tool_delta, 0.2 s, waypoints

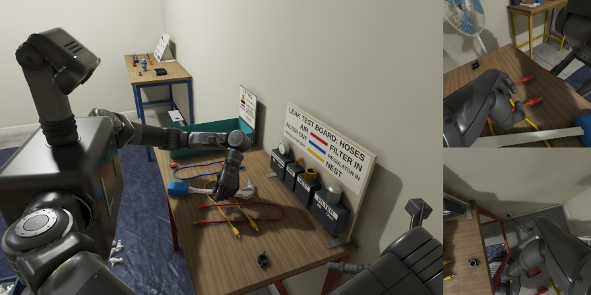R 261 496 318, -41 72 56, 79 59 -18, 96, tips 15 -12 123, 21 106 124, 4 106 125, -13 107 122, -28 104 102. L -30 646 744, -45 89 -4, -8 0 100, 8, tips 18 -31 106, 18 -64 108, 6 -43 74, -10 -40 66, -22 -39 60. Base. Camera 1549, 0 51 86, 100 0 0

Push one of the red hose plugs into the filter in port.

R500500500500500500500t500500500 L498500510500500500501t500500500i500500500m499500500r500500500l501499500 B500500500
